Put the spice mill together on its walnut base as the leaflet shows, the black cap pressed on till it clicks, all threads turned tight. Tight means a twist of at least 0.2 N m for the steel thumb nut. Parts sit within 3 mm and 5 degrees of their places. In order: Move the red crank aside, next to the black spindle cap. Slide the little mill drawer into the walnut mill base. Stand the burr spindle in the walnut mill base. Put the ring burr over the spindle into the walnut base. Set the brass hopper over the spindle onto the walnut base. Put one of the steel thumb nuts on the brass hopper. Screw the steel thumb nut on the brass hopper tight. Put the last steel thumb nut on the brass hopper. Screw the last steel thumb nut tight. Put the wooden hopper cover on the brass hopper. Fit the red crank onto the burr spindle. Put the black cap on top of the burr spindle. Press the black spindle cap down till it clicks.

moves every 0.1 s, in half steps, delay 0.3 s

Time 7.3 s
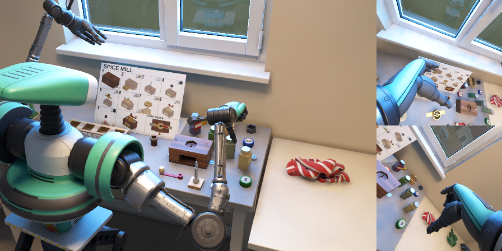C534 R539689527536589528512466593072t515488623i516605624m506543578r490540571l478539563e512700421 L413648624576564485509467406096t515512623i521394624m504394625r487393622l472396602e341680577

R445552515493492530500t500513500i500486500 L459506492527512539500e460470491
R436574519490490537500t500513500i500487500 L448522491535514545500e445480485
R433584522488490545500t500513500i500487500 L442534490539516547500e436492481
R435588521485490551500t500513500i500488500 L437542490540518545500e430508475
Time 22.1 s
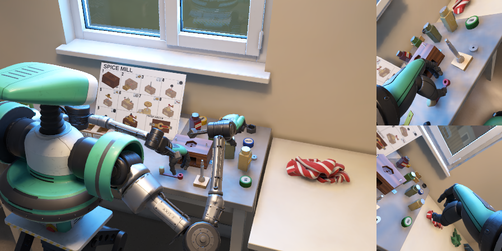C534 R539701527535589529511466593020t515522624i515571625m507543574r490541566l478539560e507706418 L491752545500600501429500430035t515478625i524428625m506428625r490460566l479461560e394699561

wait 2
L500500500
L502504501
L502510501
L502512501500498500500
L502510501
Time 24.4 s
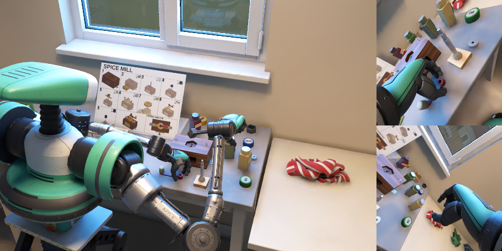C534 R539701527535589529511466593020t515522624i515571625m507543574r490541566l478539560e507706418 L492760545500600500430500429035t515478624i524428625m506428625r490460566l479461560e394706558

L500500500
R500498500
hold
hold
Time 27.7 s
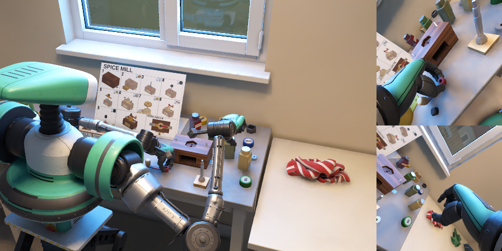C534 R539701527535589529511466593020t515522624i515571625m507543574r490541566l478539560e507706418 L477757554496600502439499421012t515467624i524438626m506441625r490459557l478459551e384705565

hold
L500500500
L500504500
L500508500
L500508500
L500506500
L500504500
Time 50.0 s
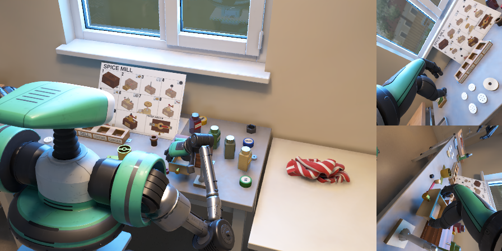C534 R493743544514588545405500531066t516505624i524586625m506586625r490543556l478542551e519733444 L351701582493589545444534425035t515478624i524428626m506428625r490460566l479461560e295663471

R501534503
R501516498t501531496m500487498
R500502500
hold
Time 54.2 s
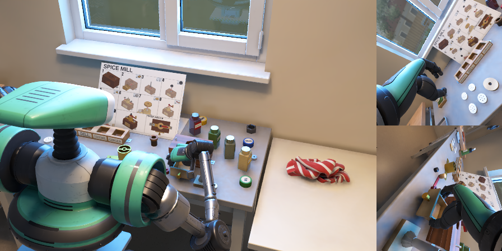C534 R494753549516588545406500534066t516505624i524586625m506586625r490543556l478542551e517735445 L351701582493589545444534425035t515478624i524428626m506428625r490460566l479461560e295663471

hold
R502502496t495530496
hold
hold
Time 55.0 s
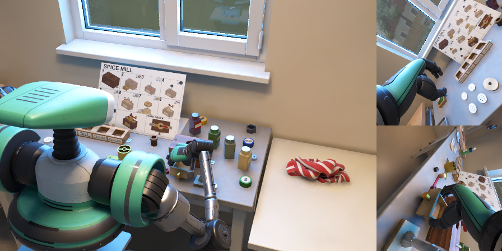C534 R494753549516588545406500534066t517505624i525586625m506586625r490543556l478542551e517735445 L351701582493589545444534425035t515478624i524428626m506428625r490460566l479461560e295663471

R497502492
hold
hold
Rt503530497i498483499
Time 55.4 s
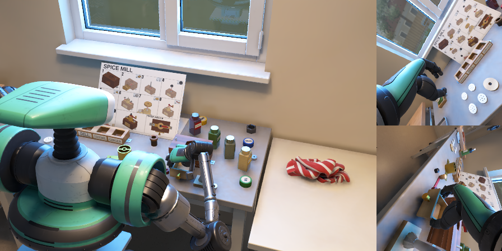C534 R494754548516588545406500534066t514505624i525586625m506587625r490543556l478542551e517735443 L351701582493589545444534425035t515478624i524428626m506428625r490460566l479461560e295663471

hold
hold
R500500500502502501500
R500500500501502503500
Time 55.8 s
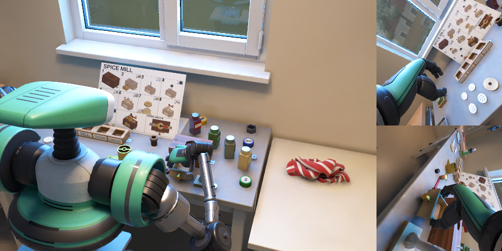C534 R493754548516588545406500534066t514505624i524586625m506586625r490543556l478542551e517735443 L351701582493589545444534425035t515478624i524428626m506428625r490460566l479461560e295663471

R499500502501502503500
R500498504
R502500505
R502500505
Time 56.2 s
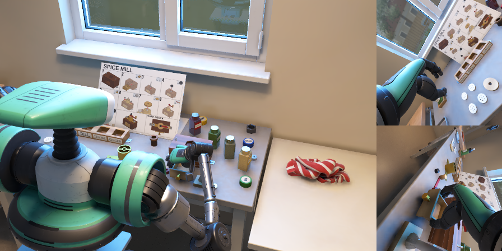C534 R494754548516588545406499535066t514505624i524586625m506586625r490543556l478542551e517735442 L351701582493589545444534425035t515478624i524428626m506428625r490460566l479461560e295663471

R502500505t504531496
R502498505
R503498508
R504498509
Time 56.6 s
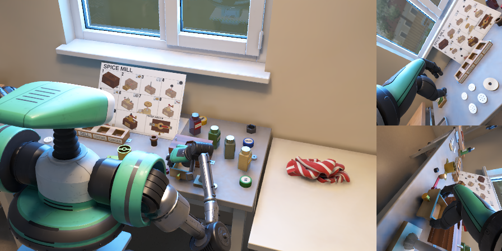C534 R494754549516588545406499535066t514505624i524586625m506586625r490543556l478542551e516735443 L351701582493589545444534425035t515478624i524428626m506428625r490460566l479461560e295663471

R503498511
R505500512t499530496
R502500501
Rt495530496
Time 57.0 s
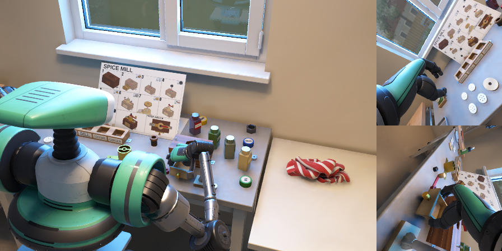C534 R494754550516588545406499535066t518505624i524586625m506586625r490543556l478542551e516735445 L351701582493589545444534425035t515478624i524428626m506428625r490460566l479461560e295663471

hold
R502500501
hold
hold
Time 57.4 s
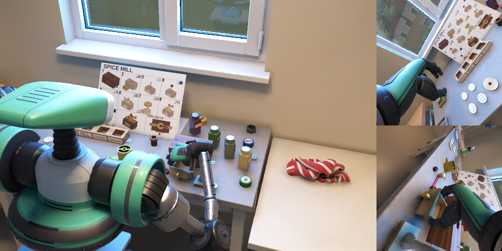C534 R494754550516588545406499535066t518505624i524586625m506586625r490543556l478542551e516735445 L351701582493589545444534425035t515478624i524428626m506428625r490460566l479461560e295663471

R502500501
R500498496
R497494489t496530496
R497494489
R497496492
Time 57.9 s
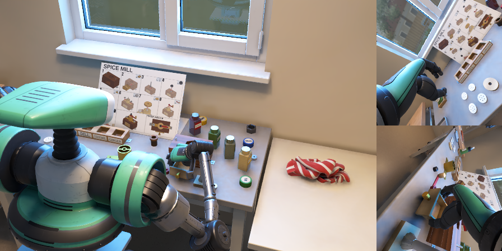C534 R494754550516588545406499535066t517505624i524586625m506586625r490543556l478542551e516735445 L351701582493589545444534425035t515478624i524428626m506428625r490460566l479461560e295663471

hold
Rt503530497m500485498
R501500498
hold
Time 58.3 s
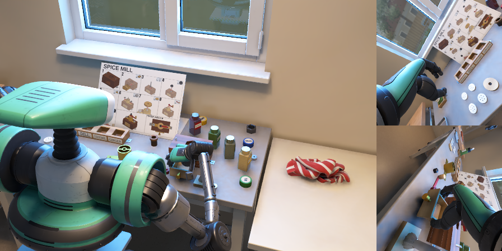C534 R494753548516588545406499535066t512506624i524586626m506587625r490543556l478542551e517735443 L351701582493589545444534425035t515478624i524428626m506428625r490460566l479461560e295663471

hold
R498498499499502502500t504531496
R500498496498502504500
R502500496
R502500501499500502500
R502500505
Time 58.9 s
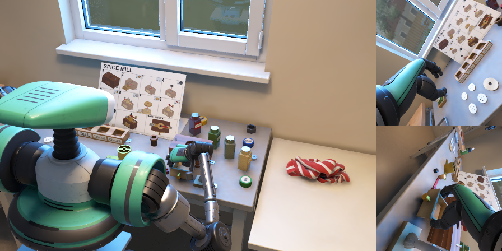C534 R494753548515588545407498535066t513505624i524586626m507587625r490543556l478542551e517735443 L351701582493589545444534425035t515478624i524428626m506428625r490460566l479461560e295663471

R502498505t504531496m499486498
R502500505
R502500505
R503500508
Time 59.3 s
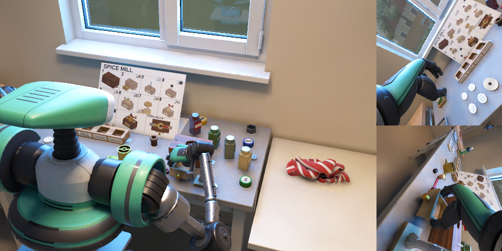C534 R494753548514589544407497536066t514505624i524586626m507586625r490543556l478542551e517735443 L351701582493589545444534425035t515478624i524428626m506428625r490460566l479461560e295663471

R503498511
R500500500500500500500
R500498500
R500498500
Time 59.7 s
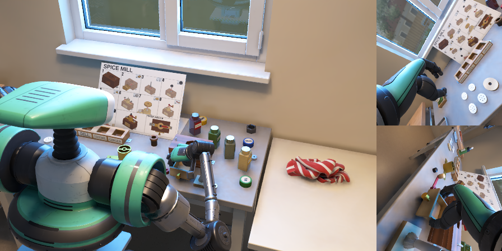C534 R494753549514589544407497536066t516505624i524586626m506586625r490543556l478542551e517735444 L351701582493589545444534425035t515478624i524428626m506428625r490460566l479461560e295663471

hold
hold
hold
Rt500531496
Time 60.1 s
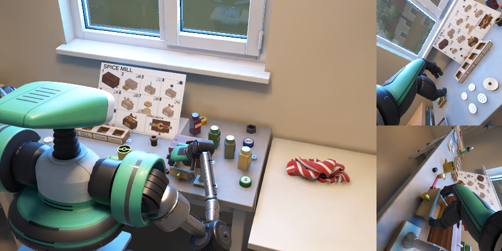C534 R494753549514589544407497536066t517505624i524586626m506586625r490543556l478542551e517735444 L351701582493589545444534425035t515478624i524428626m506428625r490460566l479461560e295663471

R498502495
R497504489
R497504489
R497502492
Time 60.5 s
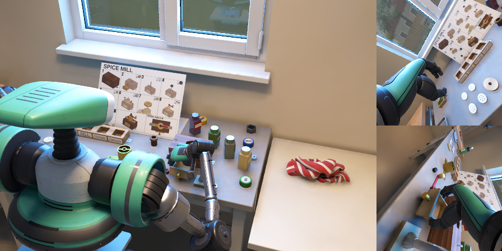C534 R494753549514589544407497536066t516505624i524586626m506586625r490543556l478542551e517735444 L351701582493589545444534425035t515478624i524428626m506428625r490460566l479461560e295663471

hold
hold
hold
R502500501
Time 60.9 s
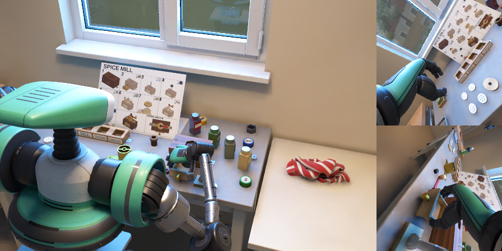C534 R494754547514589544407497536066t515505624i524586626m506586625r490543556l478542551e517735442 L351701582493589545444534425035t515478624i524428626m506428625r490460566l479461560e295663471

R501500503499494497500
R502500505
R502500505
R502500505500498500500
R502500505
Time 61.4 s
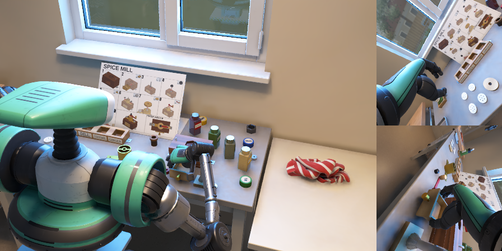C534 R494754547514589544406498535066t515505624i524586626m506586625r490543556l478542551e517735442 L351701582493589545444534425035t515478624i524428626m506428625r490460566l479461560e295663471

R502500505
R502500505
R503498508
R504498509
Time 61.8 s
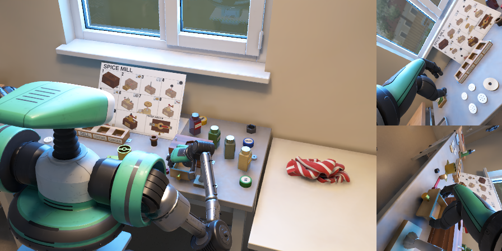C534 R494754549514589544405498532066t515505624i524586626m506586625r490543556l478542551e517734444 L351701582493589545444534425035t515478624i524428626m506428625r490460566l479461560e295663471

R500500500
hold
hold
hold
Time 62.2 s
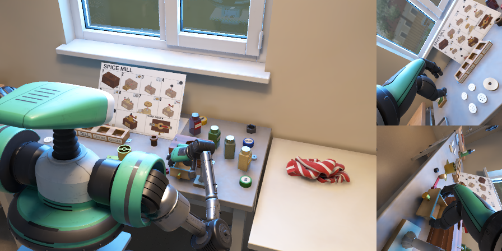C534 R494754549513589544405498532066t516505624i525586626m506586625r490543556l478542551e517734445 L351701582493589545444534425035t515478624i524428626m506428625r490460566l479461560e295663471

hold
hold
R500498496
R500496491
R498496490
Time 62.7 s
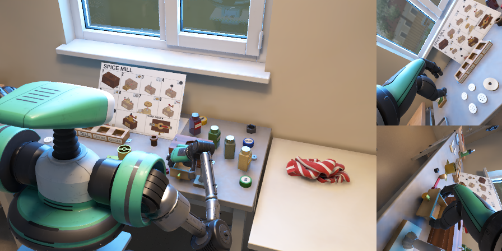C534 R494754549514589544405498532066t515505624i524586626m506586626r490543556l478542551e517734445 L351701582493589545444534425035t515478624i524428626m506428625r490460566l479461560e295663471

hold
hold
hold
hold
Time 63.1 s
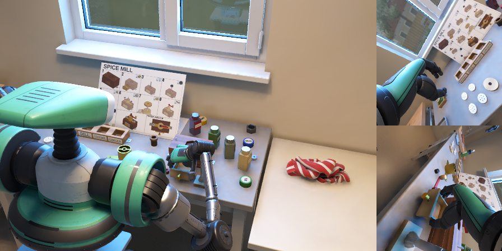C534 R494754548514589544405498532066t515505624i524586626m506586626r490543556l478542551e517734443 L351701582493589545444534425035t515478624i524428626m506428625r490460566l479461560e295663471

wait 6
R502498501499498502500
hold
R502498501
hold
hold
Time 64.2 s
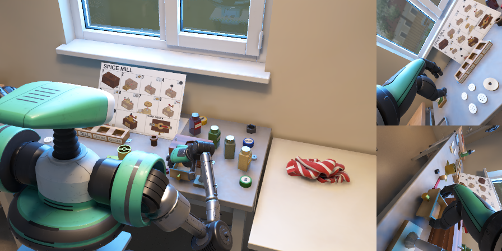C534 R494754548514589544405498532066t515505624i524586626m506586626r490543556l478542551e518734443 L351701582493589545444534425035t515478624i524428626m506428625r490460566l479461560e295663471

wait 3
R501500503
R501500503498498499500
R500498504
R502498505
R502498505
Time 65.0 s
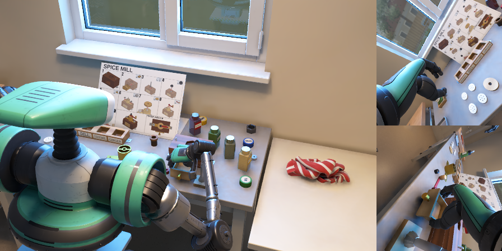C534 R494754548513589544405498532066t515505624i524586626m506586626r490543556l478542551e518734444 L351701582493589545444534425035t515478624i524428626m506428625r490460566l479461560e295663471

R502500505
R502500505
R502500505
R503498508
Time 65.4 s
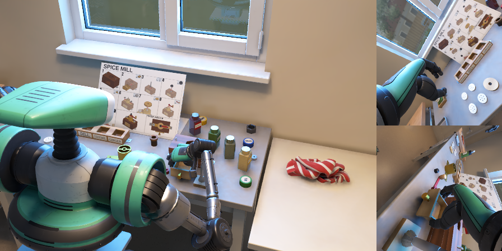C534 R494754549513589543405498531066t515505624i524586626m506586626r490543556l478542551e518734445 L351701582493589545444534425035t515478624i524428626m506428625r490460566l479461560e295663471

R503498511
R503498511
R503500511
R503500511
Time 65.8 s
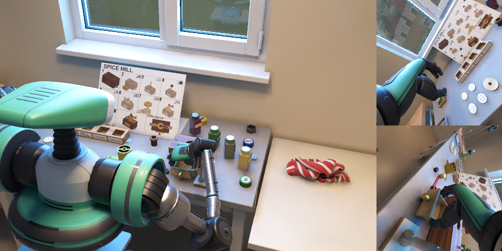C534 R495754551513589543405498531066t515505624i524586626m506586626r490543556l478542551e518734447 L351701582493589545444534425035t515478624i524428626m506428625r490460566l479461560e295663471

R503498511
R503498511
R503500511
R503500513
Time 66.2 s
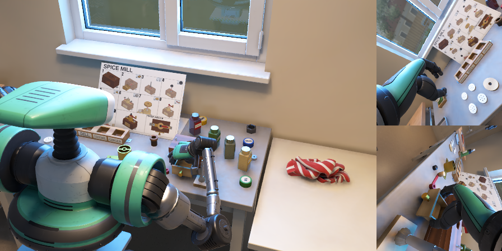C534 R496754553513589543405498531066t515505624i524586626m506586626r490543556l478542551e517733449 L351701582493589545444534425035t515478624i524428626m506428625r490460566l479461560e295663471

R503498513
R503498511
R503500511
R504498509
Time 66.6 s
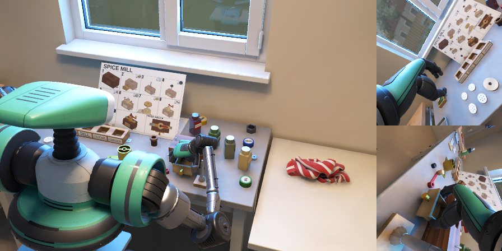C534 R496754555513589543405498531066t515505624i524586626m506586626r490543556l478542551e517733451 L351701582493589545444534425035t515478624i524428626m506428625r490460566l479461560e295663471

R502498505
hold
hold
Rt501531496i498483498m501486498
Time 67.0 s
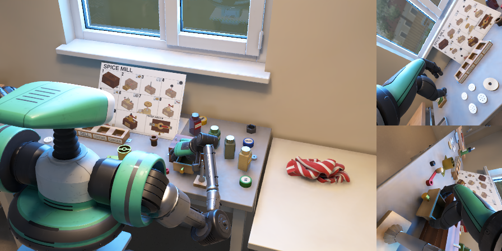C534 R497754557513589543405498531066t515505624i524586626m506586626r490543556l478542551e517732453 L351701582493589545444534425035t515478624i524428626m506428625r490460566l479461560e295663471

Rt500525498i498486499m501489499
Rt500510500i499495500m500496500
R500500500t500499500i500501500m499500500
Ri500501500m499501500
Rt500499500i500502500m500502500
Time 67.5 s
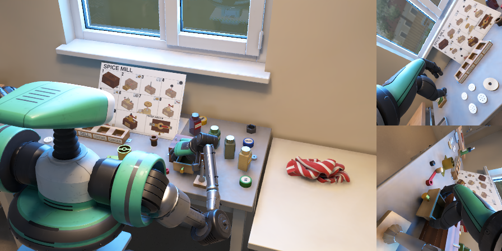C534 R497754558513589543405498531066t515505624i524586625m507586626r490543556l478542551e517732453 L351701582493589545444534425035t515478624i524428626m506428625r490460566l479461560e295663471

Rt500499500i500502500m500502500
Rt500496500i500505500m500505500r500500501l500500501
Rt500494500i500507500m500507500r500499504l500498504
Rt500496500r500497505l500499503
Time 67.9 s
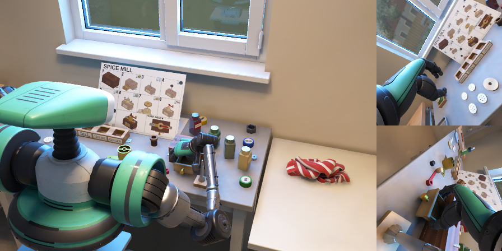C534 R497754558513589543405498531071t515502624i524588626m506588626r490543556l478542551e517732453 L351701582493589545444534425035t515478624i524428626m506428625r490460566l479461560e295663471

Rt500499501r500498506l501498505
R500498500r500499503l500500503
R501488498t500501500r500500502l500500503
R501476498t500501500r500500502l500500502
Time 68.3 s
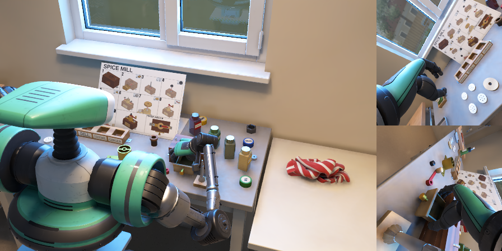C534 R497754558513589543405498531083t515497624i524595626m506595626r490541560l478540554e517732454 L351701582493589545444534425035t515478624i524428626m506428625r490460566l479461560e295663471

R501468498
R500466500r500500502l501500501
R500474500r500500502l501500501
hold
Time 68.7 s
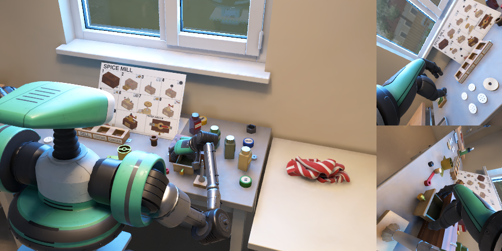C534 R497751557513589543405498531083t515498624i524595626m506596626r490540563l478540558e517732454 L351701582493589545444534425035t515478624i524428626m506428625r490460566l479461560e295663471

hold
Rl500499501
hold
R498500490500498500500t500504500i500496500m501496500
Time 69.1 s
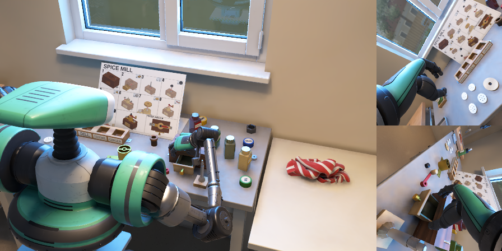C534 R497747557513589543405498531082t515498625i524595626m506596626r490540566l479539559e518731455 L351701582493589545444534425035t515478624i524428626m506428625r490460566l479461560e295663471

R492500471500492500500t500510500i500490500m501490500
R487502451500486500500t500511500i500489500m500489500
R485502441500484500500t500510500i500489500m500488500
R486510443500486500500t500501500i500499500m500499499
R489526456t500510500i499495500m500495499r500500499l500501498
R495534479500496500500t500502500i500497500r500500501l501500500
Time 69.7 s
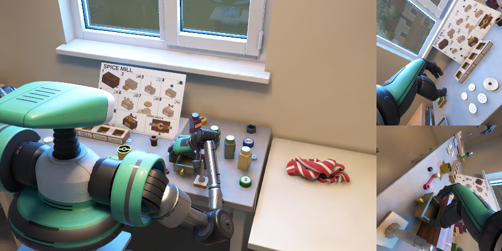C534 R496747552511589544404498526065t515506625i524586626m507587626r490540566l479539560e519731451 L351701582493589545444534425035t515478624i524428626m506428625r490460566l479461560e295663471

R502526505t500503500m500496500r500500501
R507512526t500505499i500496499m500496499r499500500
R509504534t501516498i499492499m500493499r500500497l500500498
R511500535t500510499i499495500m500496500
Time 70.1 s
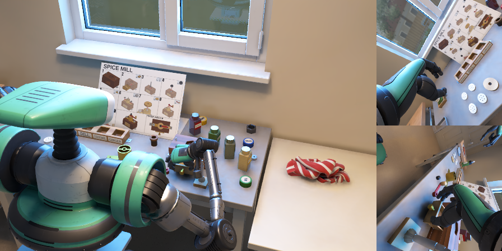C534 R493751543508589545402498520051t515514625i523580626m506580625r490540565l479539559e520732442 L351701582493589545444534425035t515478624i524428626m506428625r490460566l479461560e295663471

R511498535t500503499i500499500m500499500r500500497l501500497
R510498532t500495500i500503500m500502500r500500497l501500497
R510498530500500500500t500494500m500503500r500500497
R508500524t500495501i500503501r500501498l500501498
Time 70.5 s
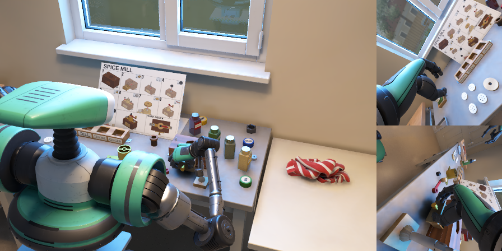C534 R495753549508589545402498520037t516523624i523574625m506575624r490540564l479539558e519732448 L351701582493589545444534425035t515478624i524428626m506428625r490460566l479461560e295663471

R505500521t499496501m500502501l499501500
R504500513r500501501
R504498506t500498500l500500502
Ri500501499r500500502
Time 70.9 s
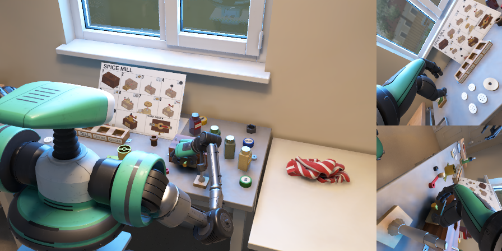C534 R497753555507589544402498519042t516519624i523577625m506577624r490540561l479539555e519731454 L351701582493589545444534425035t515478624i524428626m506428625r490460566l479461560e295663471

Rt499496500m500501500r500500502l500500502
R502500501l500500502
Rt499496500r500500502
Rl500500502
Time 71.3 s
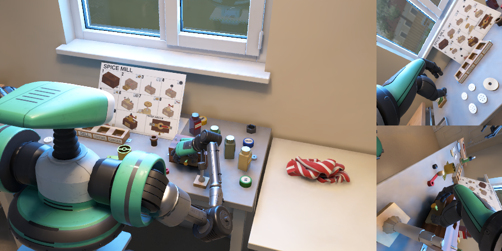C534 R498753557507589545402498520046t516517624i523578625m506578625r490541562l479540557e519731455 L351701582493589545444534425035t515478624i524428626m506428625r490460566l479461560e295663471

R500500500t498497500r499500502
R499492497
R497478492l501499501
R497466487t498498500l501499500
R495462484t499500500
R496470487t500501500
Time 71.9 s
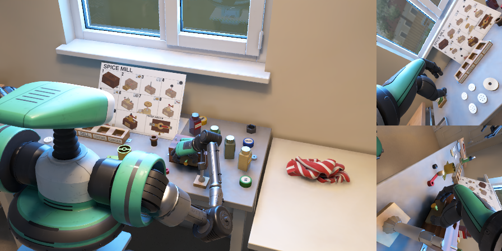C534 R498753557508589545402498520050t516514624i523579625m506579625r490541565l478540559e519730455 L351701582493589545444534425035t515478624i524428626m506428625r490460566l479461560e295663471

Rt501502500
hold
hold
Ri500501500
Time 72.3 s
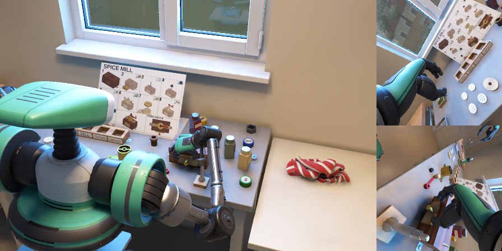C534 R497746555508589545402498520051t514512624i523579625m506579625r490541566l479539560e520729454 L351701582493589545444534425035t515478624i524428626m506428625r490460566l479461560e295663471

Rt500497501i499505502m499495498
Rt500488501i497513502m498481487
R500498500t500481501i495521500m499469469
Rt501480499i495520497m501472456
Rt501485497i495513496m501485465
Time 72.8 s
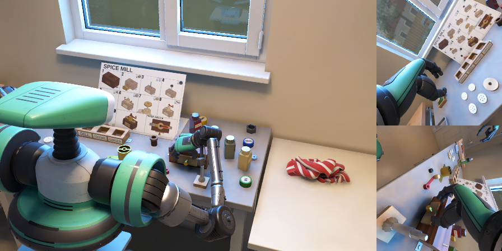C534 R497745554507589545402498520051t515513624i523581626m506578625r490541566l479539560e520729454 L351701582493589545444534425035t515478624i524428626m506428625r490460566l479461560e295663471

Rt500492498
Rm500499494
Ri499504499
hold
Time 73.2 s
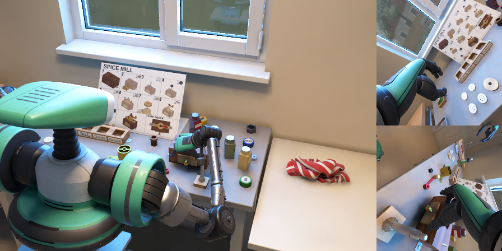C534 R497745554507589545402498520065t515493625i518602625m506545586r490541566l479539560e520729454 L351701582493589545444534425035t515478624i524428626m506428625r490460566l479461560e295663471

Rm500500499
R500492500t500508501i500495501
R501466498497504501500t500514502i500489502
R505438496495512502500t500515501i500485501
